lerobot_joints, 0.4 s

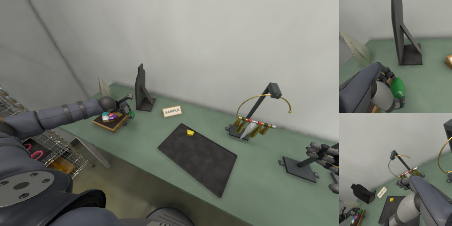R joints -33 45 65 142 -72 64 -115, 334 -279 356, 20 94 -28, 95 -26 -16, 96, tips 15 -12 123, 21 106 124, 4 106 125, -13 107 122, -28 104 102. L joints 50 79 -66 108 44 -53 87, 537 421 107, 17 -24 -96, -79 -61 1, 30, tips 15 -16 124, 15 -78 126, 7 -44 66, -10 -42 59, -22 -41 53. Torso joints 834. Base. Camera 128 26 619, 68 22 -70, 31 -95 0
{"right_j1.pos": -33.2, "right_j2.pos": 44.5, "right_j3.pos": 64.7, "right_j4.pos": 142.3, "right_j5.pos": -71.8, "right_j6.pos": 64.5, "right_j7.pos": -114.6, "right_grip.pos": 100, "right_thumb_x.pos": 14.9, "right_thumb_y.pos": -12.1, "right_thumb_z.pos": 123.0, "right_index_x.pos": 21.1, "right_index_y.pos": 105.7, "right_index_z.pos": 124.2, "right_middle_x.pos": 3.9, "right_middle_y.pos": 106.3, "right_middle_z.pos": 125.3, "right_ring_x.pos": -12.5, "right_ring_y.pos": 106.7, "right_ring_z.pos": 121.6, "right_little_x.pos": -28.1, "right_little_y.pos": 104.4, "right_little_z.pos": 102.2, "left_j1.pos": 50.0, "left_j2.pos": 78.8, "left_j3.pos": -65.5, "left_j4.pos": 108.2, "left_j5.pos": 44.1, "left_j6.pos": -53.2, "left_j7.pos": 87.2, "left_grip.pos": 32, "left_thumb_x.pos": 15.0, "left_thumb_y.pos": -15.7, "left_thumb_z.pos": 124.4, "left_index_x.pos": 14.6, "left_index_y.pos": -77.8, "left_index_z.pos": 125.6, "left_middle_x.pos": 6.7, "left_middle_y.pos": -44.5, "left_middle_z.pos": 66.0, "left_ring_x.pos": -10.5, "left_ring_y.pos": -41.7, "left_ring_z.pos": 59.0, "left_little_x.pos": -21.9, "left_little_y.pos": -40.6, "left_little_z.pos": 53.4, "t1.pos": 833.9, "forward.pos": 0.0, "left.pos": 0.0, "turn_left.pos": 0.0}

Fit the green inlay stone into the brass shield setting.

{"right_j1.pos": -33.2, "right_j2.pos": 44.6, "right_j3.pos": 64.8, "right_j4.pos": 142.3, "right_j5.pos": -71.8, "right_j6.pos": 64.5, "right_j7.pos": -114.5, "right_grip.pos": 100, "right_thumb_x.pos": 14.9, "right_thumb_y.pos": -12.0, "right_thumb_z.pos": 123.1, "right_index_x.pos": 21.1, "right_index_y.pos": 105.6, "right_index_z.pos": 124.3, "right_middle_x.pos": 3.9, "right_middle_y.pos": 106.3, "right_middle_z.pos": 125.3, "right_ring_x.pos": -12.6, "right_ring_y.pos": 106.7, "right_ring_z.pos": 121.6, "right_little_x.pos": -28.2, "right_little_y.pos": 104.3, "right_little_z.pos": 102.2, "left_j1.pos": 53.7, "left_j2.pos": 77.2, "left_j3.pos": -68.1, "left_j4.pos": 97.5, "left_j5.pos": 41.5, "left_j6.pos": -62.7, "left_j7.pos": 102.8, "left_grip.pos": 16, "left_thumb_x.pos": 15.9, "left_thumb_y.pos": -21.4, "left_thumb_z.pos": 123.6, "left_index_x.pos": 15.7, "left_index_y.pos": -72.1, "left_index_z.pos": 124.5, "left_middle_x.pos": 6.7, "left_middle_y.pos": -44.5, "left_middle_z.pos": 66.1, "left_ring_x.pos": -10.6, "left_ring_y.pos": -41.8, "left_ring_z.pos": 58.9, "left_little_x.pos": -21.6, "left_little_y.pos": -40.6, "left_little_z.pos": 53.2, "t1.pos": 833.5, "forward.pos": 0.0, "left.pos": 0.0, "turn_left.pos": 0.0}
